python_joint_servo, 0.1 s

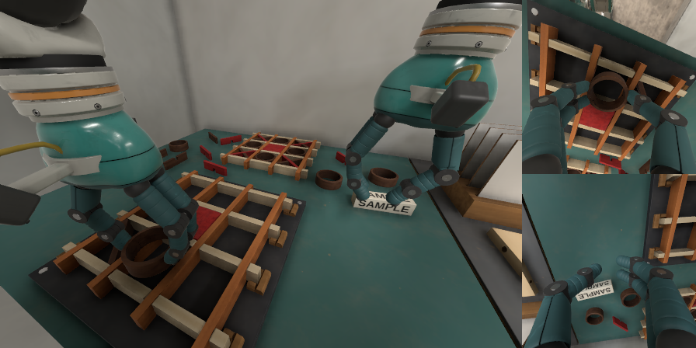R joints 89 55 -79 111 89 -76 0, 419 -103 921, 2 9 -100, 25 96 9, 20, tips 0 -19 145, 12 18 147, -12 18 147. L joints 97 66 -101 133 81 -64 2, 320 171 882, 2 -2 -100, -6 100 -2, 49, tips 0 33 145, 12 -34 147, -12 -33 146. Torso joints 479. Base. Head 10 30. Camera 197 16 1058, 85 15 -50, 17 -99 0
right.servo_j([1.561, 0.953, -1.383, 1.940, 1.560, -1.319, -0.005])
right.gripper.move(0.020)
right.move_thumb(0.000, -0.019, 0.145)
right.move_index(0.012, 0.018, 0.147)
right.move_middle(-0.012, 0.018, 0.147)
left.servo_j([1.696, 1.153, -1.757, 2.330, 1.408, -1.114, 0.028])
left.gripper.move(0.049)
left.move_thumb(0.000, 0.033, 0.145)
left.move_index(0.012, -0.034, 0.147)
left.move_middle(-0.012, -0.033, 0.146)
torso.move(0.479)
base.move(0.000, 0.000, 0.000)
head.move(0.170, 0.525)

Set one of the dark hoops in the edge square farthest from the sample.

right.gripper.move(0.019)
left.servo_j([1.685, 1.147, -1.761, 2.326, 1.392, -1.110, 0.034])
left.gripper.move(0.035)
left.move_thumb(0.000, -0.001, 0.131)
left.move_index(0.012, -0.005, 0.138)
left.move_middle(-0.012, -0.004, 0.137)
